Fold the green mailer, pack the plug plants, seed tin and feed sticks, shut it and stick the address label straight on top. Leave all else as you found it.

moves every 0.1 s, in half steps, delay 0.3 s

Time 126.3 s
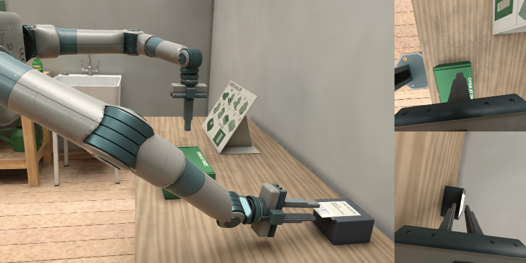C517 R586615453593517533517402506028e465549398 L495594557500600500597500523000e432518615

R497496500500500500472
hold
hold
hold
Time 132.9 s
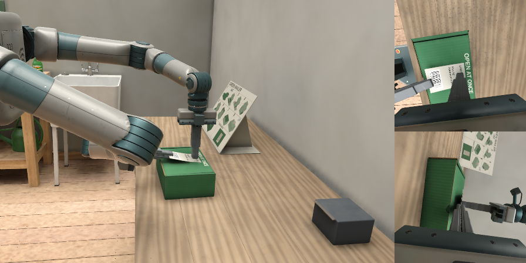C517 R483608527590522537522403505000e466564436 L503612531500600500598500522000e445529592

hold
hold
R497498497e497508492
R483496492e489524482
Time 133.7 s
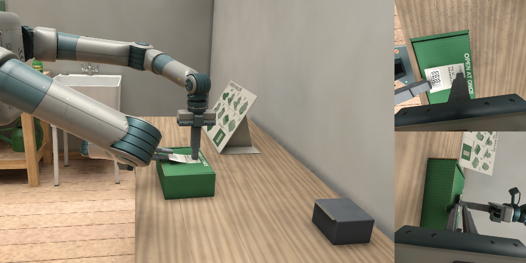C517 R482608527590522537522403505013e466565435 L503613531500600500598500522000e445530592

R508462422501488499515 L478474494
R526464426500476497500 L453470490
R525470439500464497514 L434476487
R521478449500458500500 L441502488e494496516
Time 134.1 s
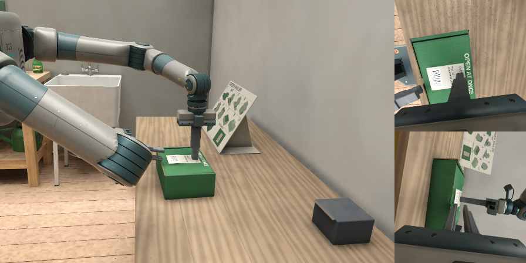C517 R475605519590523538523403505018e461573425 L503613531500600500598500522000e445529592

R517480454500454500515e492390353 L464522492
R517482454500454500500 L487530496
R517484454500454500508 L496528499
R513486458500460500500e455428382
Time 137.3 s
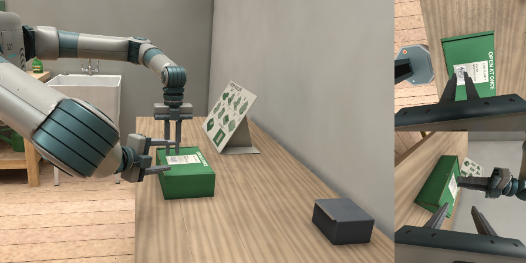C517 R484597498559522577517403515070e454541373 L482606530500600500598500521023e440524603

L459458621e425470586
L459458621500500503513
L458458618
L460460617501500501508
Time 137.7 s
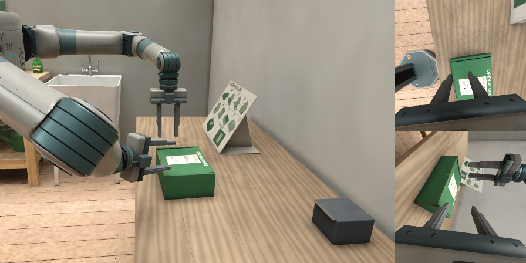C517 R483597499559522577517403515070e454541373 L477597549501600500598499521049e429519619

L466466601
L472472582
L480482549
L490490523
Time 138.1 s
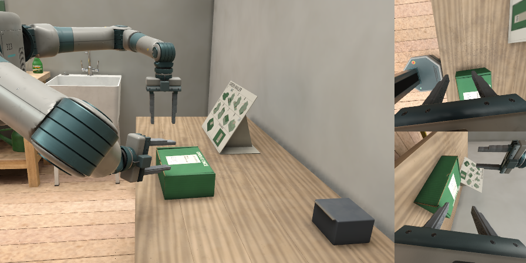C517 R483597499559522577517403515070e454541373 L470590569500600500598500521070e415514634

hold
hold
hold
hold
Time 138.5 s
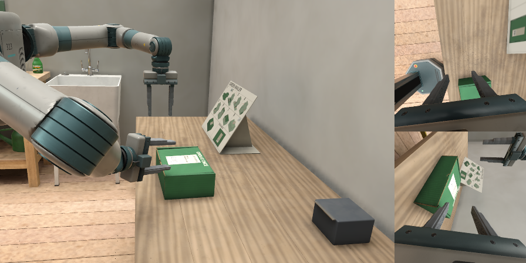C517 R483597499559522577517403515070e454541373 L467586580500600500598500521070e407513640

hold
hold
hold
hold
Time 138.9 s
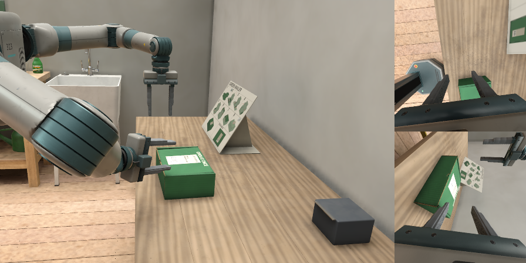C517 R483597499559522577517403515070e454541373 L467586580500600500598500522070e407513640

hold
hold
hold
hold
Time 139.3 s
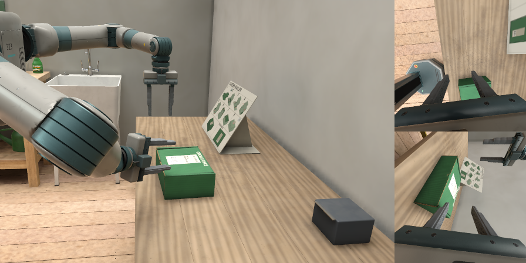C517 R483597499559522577517403515070e454541373 L467586580500600500598500522070e407513640

hold
hold
hold
hold
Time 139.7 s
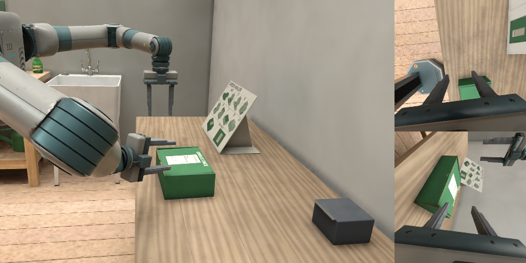C517 R483597499559522577517403515070e454541373 L467587580500600500598500522070e407513640

done
